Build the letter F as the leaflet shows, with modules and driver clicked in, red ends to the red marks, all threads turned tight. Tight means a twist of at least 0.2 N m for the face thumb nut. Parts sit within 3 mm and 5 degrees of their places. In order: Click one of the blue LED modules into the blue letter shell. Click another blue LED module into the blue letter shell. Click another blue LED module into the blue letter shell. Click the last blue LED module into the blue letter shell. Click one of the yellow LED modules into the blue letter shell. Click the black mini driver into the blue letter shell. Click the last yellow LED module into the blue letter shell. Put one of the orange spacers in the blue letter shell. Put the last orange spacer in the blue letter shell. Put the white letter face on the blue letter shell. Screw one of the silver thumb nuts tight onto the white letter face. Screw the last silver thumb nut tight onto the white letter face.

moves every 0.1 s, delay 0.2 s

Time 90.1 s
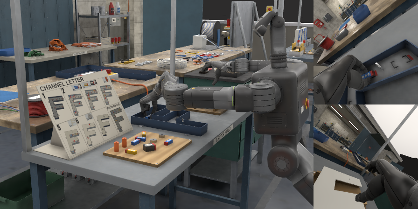C515 R573600790457577548449436558086t515496624i521598625m504597625r488598622l472598606e683585774 L492638725500600503592501461004t513466624i516440625m507455562r490457556l478458551e521591634

L500498498i500495500
L500497498
L499496498t500505501i500494501
Lt500505501
Li499494501
Lt499505501
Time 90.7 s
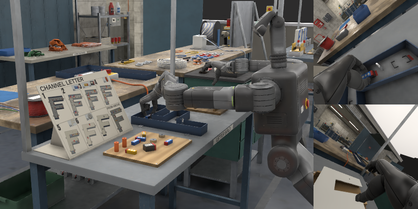C515 R573600790457577548449436558086t515496624i521598625m504597625r488598622l472598606e683585774 L492637725500600503592501461005t514467624i516440624m507455562r490457556l478458551e521591634

Li499494501
Li499493501
hold
Lt501499500i499498500m500501512r501503510l501503509
L500498498t502492498i500505499m500501510r500503508l501502507
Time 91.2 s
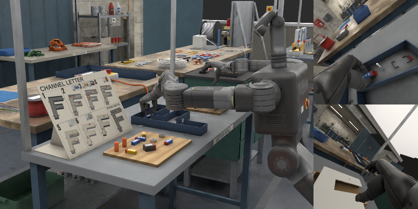C515 R573600790457577548449436558086t515496624i521598625m504597625r488598622l472598606e683585774 L491637725500600503592501461006t514468624i516439625m507455562r490457556l478458551e521591634

L500497498t502487496i501510497m500500503r500501502l501500503
Lt502486496i502512496m500500497l501499498
Li502512496
Lm500500497r500500497l500500498
Lt501488496m500500497l500500498
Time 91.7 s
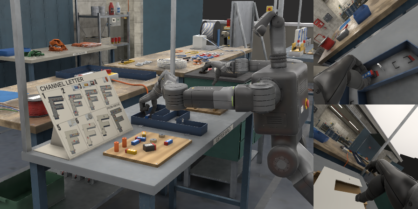C515 R573600789458577548449436558086t515496624i521598625m504597625r488598622l472598606e682585774 L491637725500600503592501462003t515465624i516440625m507456569r490459561l479460556e521591634

Lm500500497r500499497l500500498
hold
Li502512496m500499497r500499498l500499498
hold
hold
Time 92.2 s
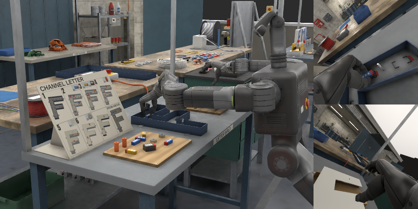C515 R573600789458577548449436558086t515496624i521598625m504597625r488598622l472598606e683585774 L491637725500600503592501462003t514465624i516440625m507456564r490458557l478459552e521591634

L500498499r500499499l500499499
L500497499
L501496499
hold
hold
L500498499
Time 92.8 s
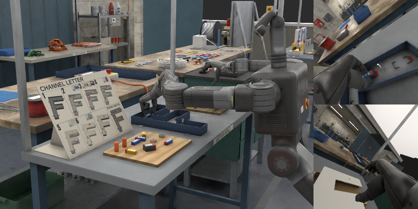C515 R573600790458577548449436558086t515496624i521598625m504597625r488598622l472598606e683585774 L491636725500600503592501461003t514465624i516440625m507455563r490457556l478458551e521590634

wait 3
L501500498500503500500
L503502498500505499500
L502503498500504499500t500489497i502513496
L502502499500501500500
L500500499500497500500
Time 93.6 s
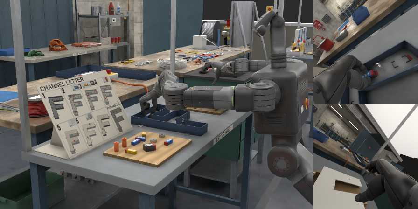C515 R573600790457577548449436558086t515496624i521598625m504597625r488598622l472598606e683585774 L492636725501600503591501458003t514465624i516440625m507455563r490457556l478458551e521591633

L500500499500496500500
L500500500500499500500
L501499500500504501500
L501499499500507500500
L501499498500506500500
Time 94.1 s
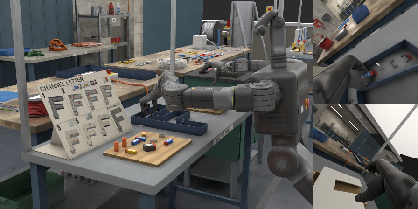C515 R573600790457577548449436558086t515496624i521598625m504597625r488598622l472598606e683585774 L492637725501600502592500460003t513466624i516440625m507455563r490457556l478458551e521591634

L501500497500498500500
L501500497501492500500
L500500498500498500500
L499500499500506500500
L500500500500502500500
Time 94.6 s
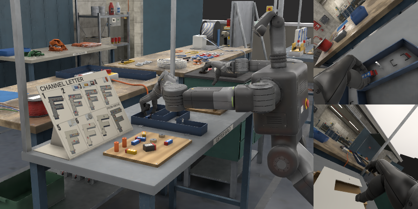C515 R573600789458577548449436558086t515496624i521598625m504597625r488598622l472598606e683585774 L492637725501600503591500459003t513465624i516440625m507455563r490457556l478458551e521592633

L501500501500494500500t503488496
L502501500500498501500
L503500499501506501500
L502500498501505500500
L501500498500499499500
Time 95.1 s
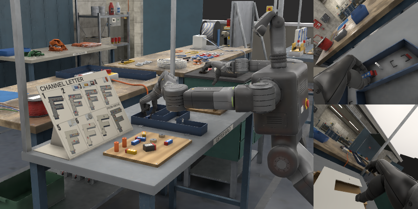C515 R573600790457577548449436558086t515496624i521598625m504597625r488598622l472598606e683585774 L492638725500600502590501457003t514465624i516440625m507455563r490457556l478458551e521592633

L501501498500497500500
Le500497502
hold
hold
hold
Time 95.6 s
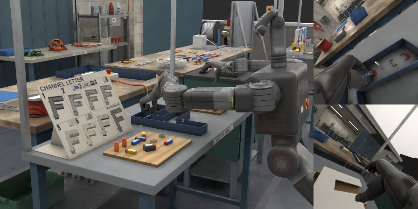C515 R573600790457577548449436558086t515496624i521598625m504597625r488598622l472598606e683585774 L492638725500600503590501457003t514465624i516440625m507455563r490457556l478458551e521592633

L501505498t502480493i504521491m500500501l501501501
L501510498t504469485i506531483
L502515499t504468485i505531483
L502519499t504467484i504532482m500500499l500499500
L501522498t506466484i506531484l500499499
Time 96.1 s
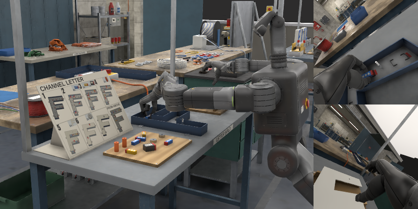C515 R573600789457576548450436557086t515496624i521598625m504597625r488598622l472598606e683585774 L492638725500600503590501457002t514465624i517441624m507455564r490457556l478459552e521592633

L500523498
L500524498
L500522498
L500516498
L500508498
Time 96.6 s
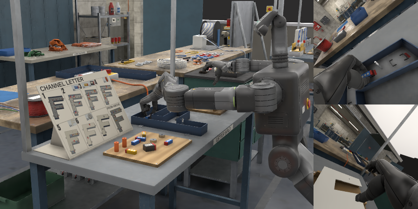C515 R574600789457576548450435557086t515496624i521598625m504597625r488598622l472598606e682585774 L492638725500600504590502457001t513464623i516440625m507455563r490457556l478458551e521593633

L500502498
L501496498
L501495498
hold
hold
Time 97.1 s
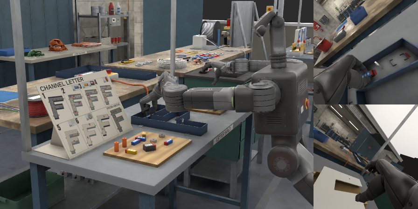C515 R573600790458577548449436558086t515496624i521598625m504597625r488598622l472598606e683585774 L492638725501600503590500457001t513464624i516440625m507455563r490457556l478458551e521592633

hold
hold
hold
L500498499t506470486i506529486
L500496499t505474489i505525489
L500495499t504478491i504521491
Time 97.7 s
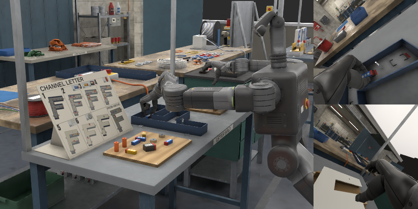C515 R573600790457577548449436557086t515496624i521598625m504597625r488598622l472598606e683585774 L492637725500600503590501457001t513464624i516440625m507455563r490457556l478458551e521592633

Lt503480493i503519493
Lt503482493i503517493
Lt503483494i502516494
Lt503484495i502515495
Lt503485495
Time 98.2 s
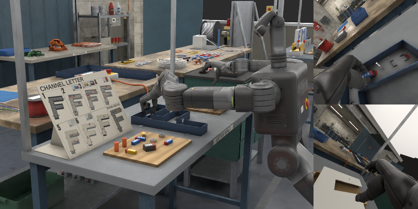C515 R573600789457577548449436558086t515496624i521598625m504597625r488598622l472598606e683585774 L492636725500600503590501457002t513464624i516439625m507455563r490457556l478458551e521591633

L501498498t503485495i502514495
Lt503486495
hold
L499501499500499500500
L498504499500497500500i502513496
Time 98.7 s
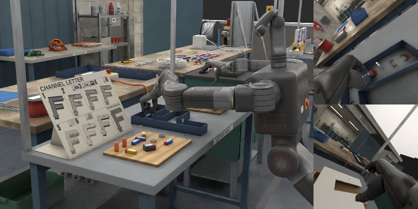C515 R573600789457577548449436558086t515496624i521598625m504597625r488598622l472598606e683585774 L492636725500600503590501457003t513465624i516440625m507455563r490457556l478458551e520591633

L499505499500496500500
L500503498
L500501498500498500500
L499502498500496500500
L499502499
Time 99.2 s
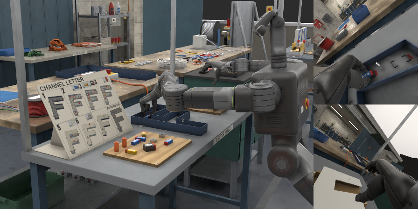C515 R573600789457577548449436558086t515496624i521598625m504597625r488598622l472598606e683585774 L492638725500600503592501461003t513465624i516439625m507455563r490457556l478458551e521592634

L500502499500501500500
L500500499500505500500
L501500499500507500500
L501501498500503500500e499497498
L501501497500494499500t501486496i502512496
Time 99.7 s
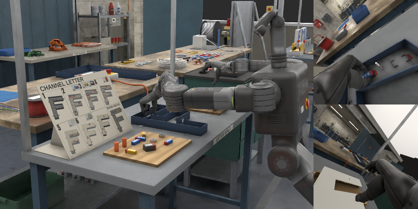C515 R573600789458577548449436558086t515496624i521598625m504597625r488598622l472598606e682585774 L492638725500600503591501458003t514465624i516440625m507455563r490457556l478458551e521593634

L500501497500494499500
L499501498500503500500
L498501499
L499501500500497500500
L500502500
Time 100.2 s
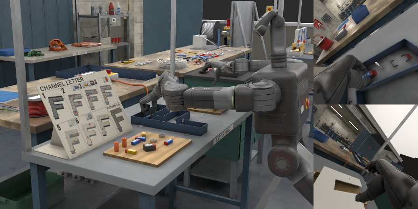C515 R573600790457577548449436558086t515496624i521598625m504597625r488598622l472598606e683585774 L492638725501600503591500458003t513465624i516440625m507455563r490457556l478458551e521592634

L501502499500503500500
L501502498500506500500
L500503498500501500500
L500503498499497500500
hold
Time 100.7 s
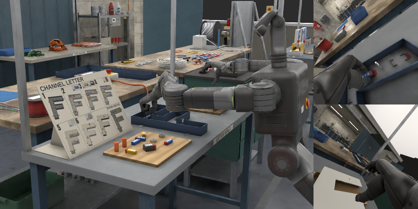C515 R573600789457577548449436557086t515496624i521598625m504597625r488598622l472598606e682585774 L492638725500600503591501458003t513465624i516440625m507455563r490457556l478458551e521592633

hold
hold
L500499499500500500500
hold
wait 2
L500499499
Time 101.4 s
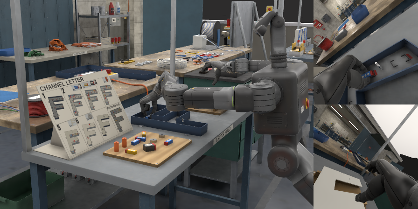C515 R573600789457577548449436558086t515496624i521598625m504597625r488598622l472598606e682585774 L492638725500600502591501460003t513465624i516440625m507455563r490457556l478458551e521592634

hold
Lt503485495
hold
Lt503486495i502511496
Lt501493498i501505498
Lt499500500i499500500
Lt500501500i500499500
L500499499t500502500i500498500
Lt500502500
hold
Li500497500
Lt500503500i499496500
hold
Lt500504500i499495500
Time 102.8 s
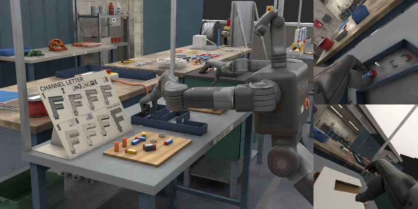C515 R573600789457577548449436558086t515496624i521598625m504597625r488598622l472598606e683585774 L492638725500600502592501460004t513466624i516440625m507455563r490457556l478458551e521592634

hold
Lt500505500i499494500
L500498498t500506500
L499496498i499493501
L499496498500499499500t500508501i499492501
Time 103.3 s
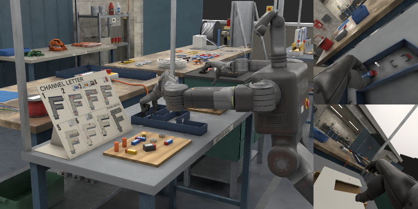C515 R573600789457577548449436558086t515496624i521598625m504597625r488598622l472598606e683585774 L492638725500600502591501460003t513466624i516440624m507455563r490457556l478458551e521592634

hold
Li499492501
Lt499507501
Lt499508501i499491501
Lt502502501i499496501m499501512r500502510l501503509
L500497498t502494499i500503499m499501510r500502508l501503507
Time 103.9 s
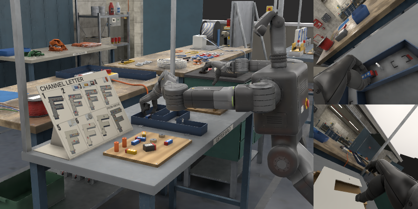C515 R573600790457577548449436558086t515496624i521598625m504597625r488598622l472598606e683585774 L492637725501600502592500460005t513467624i516439625m507455563r490457556l478458551e521591634

Lt503488497i502509497m500500504r500501503l500501503
L500497499t502487496i502512496m500500497r500500497l500500498
Lt501488496
Li501512496m500500497r500500497l501499498
Lm500500497r500500497l501499498
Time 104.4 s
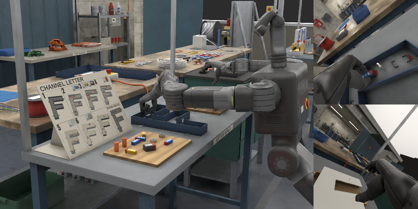C515 R573600789457577548449436557086t515496624i521598625m504597625r488598622l472598606e683585774 L491637725501600502592500460002t514465624i516439624m506457569r490459561l479461556e521591634

Lm500500497l501499498
Lm500500497r500499498l500500498
hold
hold
Lm500499499r499499499l500499499
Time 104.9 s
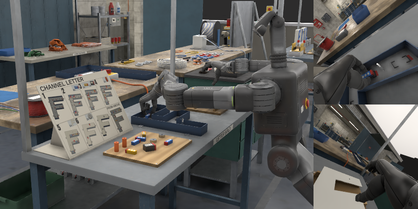C515 R573600789457577548449436558086t515496624i521598625m504597625r488598622l472598606e683585774 L492637725501600502592500460002t514465624i516439624m506457564r490459557l479460552e521591634

L500497498
hold
L500496499
hold
L501498499
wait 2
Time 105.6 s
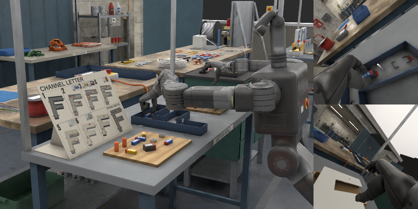C515 R573600789457577548449436558086t515496624i521598625m504597625r488598622l472598606e683585774 L491636725501600502592500460003t514465624i516439624m507456564r490458557l478459552e521591634

hold
L501501499500504500500
L502503499501507500500
L502503498
L501501498
L500501499500498500500t500489496i502512496m500499499r500499499l500499499
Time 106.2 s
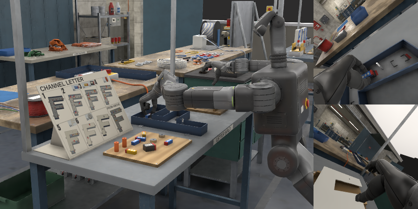C515 R573600790457577548449436558086t515496624i521598625m504597625r488598622l472598606e683585774 L492637725501600503589500455003t514465624i516439624m507456564r490458557l478459552e520592632

L500501499500497500500
L501501500500499500500
L501500500500502500500
L502501500500501500500
L502501499500498500500
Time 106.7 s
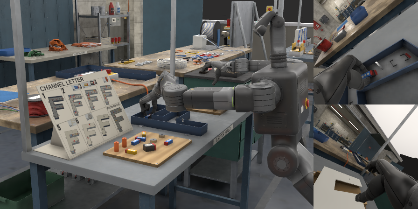C515 R573600789457577548449436558086t515496624i521598625m504597625r488598622l472598606e683585774 L492638725501600503590500456003t513465623i516439624m507455563r490457556l478458551e521592633

L502502498500500500500
L501502498500502500500
L501502498500502500500
hold
hold
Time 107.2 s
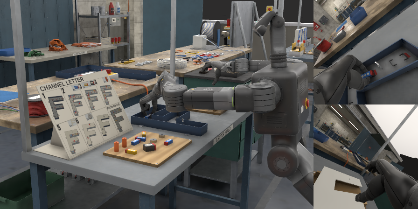C515 R573600790457577548449436558086t515496624i521598625m504597625r488598622l472598606e683585774 L492638725501600503589500455003t513465623i516439624m507455563r490457556l478458551e521592633

L501498498
L500494497
L497491492500501501500
L494491485500502502500
L491494481500502502500
L490497481500501502500
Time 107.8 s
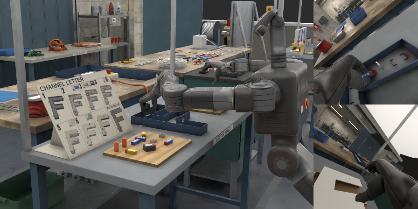C515 R573600790457577548449436558086t515496624i521598625m504597625r488598622l472598606e683585774 L491636724501600502589501454003t513465623i516439624m507455563r490457556l478458551e519592630

L490499481500501502500e494498482
L491499480500502502500e494497481
L493499480500502502500
L496499480500501502500
L504500482
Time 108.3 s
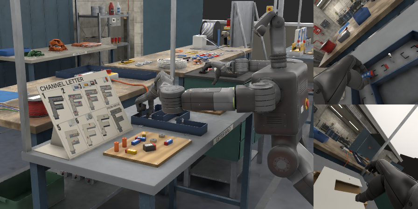C515 R573600790457577548449436558086t515496624i521598625m504597625r488598622l472598606e683585774 L486635715497600502588503452003t513465623i516439624m507455563r490457556l478458551e517591622

L511500485
L513503490t503489497
L509507494
L504508497
L502507498
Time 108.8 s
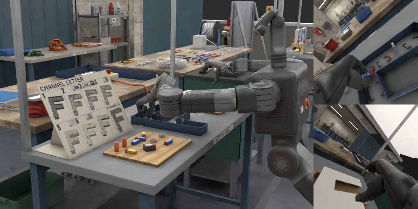C515 R573600789457577548449436557086t515496624i521598625m504597625r488598622l472598606e683585774 L489636707495600502587505451003t513465623i516439624m507455563r490457556l478458551e515593614

hold
hold
L500502499
hold
hold
L500501499t501494498i501506498
